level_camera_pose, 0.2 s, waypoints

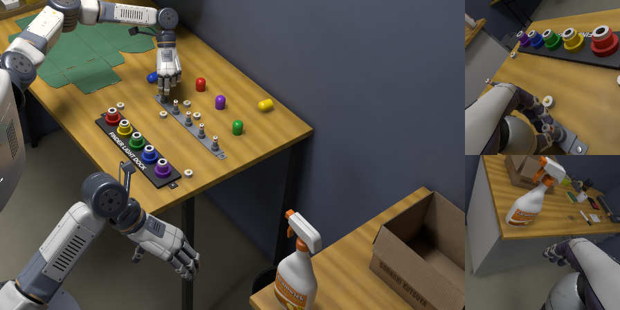R -82 1087 833, 0 100 0, 99 0 -12, 96, tips 15 -12 123, 21 106 124, 4 106 125, -13 107 122, -28 104 102. L -156 1337 1719, 0 100 0, -14 0 99, 5, tips 16 -37 124, 24 -59 125, 6 -56 125, -10 -40 60, -21 -40 55. Base. Camera 1393, 3 69 73, 100 -5 0
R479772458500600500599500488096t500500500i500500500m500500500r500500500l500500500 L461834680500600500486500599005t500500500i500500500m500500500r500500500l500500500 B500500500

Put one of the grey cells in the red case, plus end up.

L459828678500600500489500599000t501487496i498508497m500507497r500499497l500499498
